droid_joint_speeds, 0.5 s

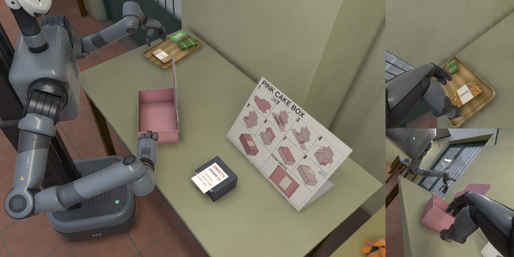R joints -28 54 23 125 131 -72 -72, 364 -252 102, 14 60 -79, 19 77 61, 46, tips 17 16 124, 26 78 125, 6 78 124, -15 79 121. L joints -2 38 5 133 17 -99 44, 474 387 117, 0 0 -100, -87 -50 0, 70, tips 17 -3 124, 28 -90 125, 6 -90 125, -16 -90 121. Torso joints 579. Base. Camera 396 -1003 1107, 12 62 -77, 98 -19 0

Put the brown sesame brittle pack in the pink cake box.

[0.03, 0.01, -0.03, -0.03, -0.01, 0.00, 0.01, 0.52, 0.000, 0.000, 0.000, 0.000, 0.000, 0.000, 0.000, 0.000, 0.000, 0.000, 0.000, 0.000, 0.02, 0.00, -0.02, -0.03, 0.00, 0.01, 0.00, 0.27, 0.000, 0.000, 0.000, 0.000, 0.000, 0.000, 0.000, 0.000, 0.000, 0.000, 0.000, 0.000, 0.000, 0.045, 0.000, 0.016]
